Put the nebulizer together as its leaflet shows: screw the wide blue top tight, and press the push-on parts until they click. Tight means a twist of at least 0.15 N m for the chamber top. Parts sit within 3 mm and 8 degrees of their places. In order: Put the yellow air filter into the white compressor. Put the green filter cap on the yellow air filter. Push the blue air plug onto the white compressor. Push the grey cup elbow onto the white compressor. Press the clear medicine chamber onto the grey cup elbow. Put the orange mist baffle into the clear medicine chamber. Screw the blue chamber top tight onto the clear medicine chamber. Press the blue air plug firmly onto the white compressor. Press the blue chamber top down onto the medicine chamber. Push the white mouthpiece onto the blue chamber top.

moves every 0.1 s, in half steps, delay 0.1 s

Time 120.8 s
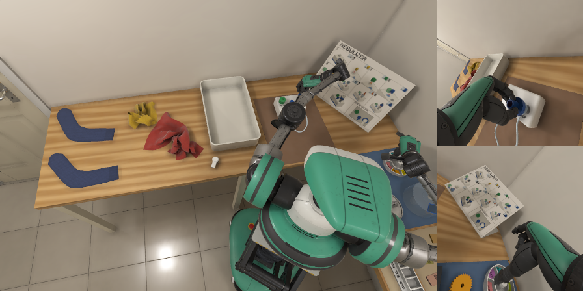C561 R703742387523590537529457586072t515488623i515606624m506544574r490540566l479539559e710717267 L617746469498600496589500455014t516469624i523441625m506440625r490457556l478458551e578706401

Re500482500
hold
Re502480498
hold
R500498500e500484500
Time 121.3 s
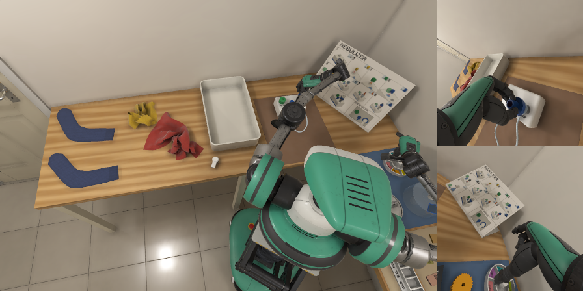C561 R704741387524590537529457585072t515488623i515606624m506544574r490540566l479539559e710713266 L617746469498600496589500455014t516469624i523441625m506440625r490457556l478458551e578706401

Re500486500 Lt498488497i500505499
Re500482498 Le502498500
hold
Re498484500 Le500500502
R498500500 Lt499487496i499506498
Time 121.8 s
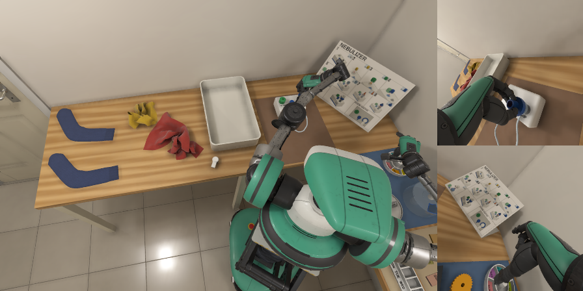C561 R704742387523590537529457585072t515488623i515606624m506544574r490540566l479539559e710710266 L617746469497600496589500455014t515470624i524441625m506439625r490457556l478458551e579706401

Re498482498 Le498500502
Lt499486495
Lt499485495m500508496
hold
Lm500509496
